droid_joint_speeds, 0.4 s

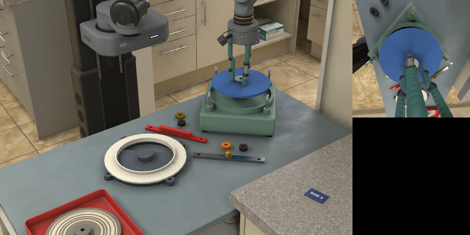R joints 7 -47 35 96 -16 58 -111, 516 232 158, 0 -1 -100, 70 72 -1, 41. Torso joints 805. Base. Camera 1741 -799 993, -72 45 -53, 55 84 -3

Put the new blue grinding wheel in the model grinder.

[0.02, -0.01, 0.04, 0.01, 0.05, -0.07, -0.01, 0.72, 0.000, 0.000, 0.000, 0.000]
